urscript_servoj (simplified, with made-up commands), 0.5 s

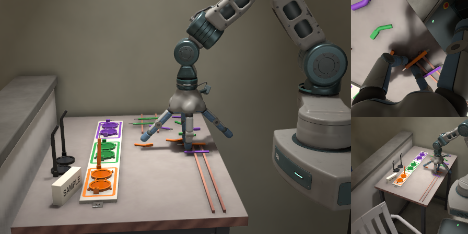R joints 112 -95 27 113 0 40 -100, 340 -264 20, 0 0 -100, 13 99 0, 18, tips 0 -18 157, 124 0 138, 0 18 158, -124 0 138. Torso joints 547. Base. Camera 657 936 494, -22 -93 -31, -97 23 0
servoj([1.9625, -1.6553, 0.4632, 1.9766, 0.0041, 0.7057, -1.7497])
rq_move(227)
set_thumb([0.000, -0.018, 0.157])
set_index([0.124, 0.000, 0.138])
set_middle([0.000, 0.018, 0.158])
set_ring([-0.124, 0.000, 0.138])
set_torso([0.547])
set_base([0.000, 0.000, 0.0000])

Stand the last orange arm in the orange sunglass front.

servoj([1.9615, -1.6546, 0.4686, 1.9799, 0.0041, 0.6950, -1.7486])
rq_move(243)
set_thumb([0.000, -0.013, 0.157])
set_index([0.123, 0.000, 0.139])
set_middle([0.000, 0.013, 0.158])
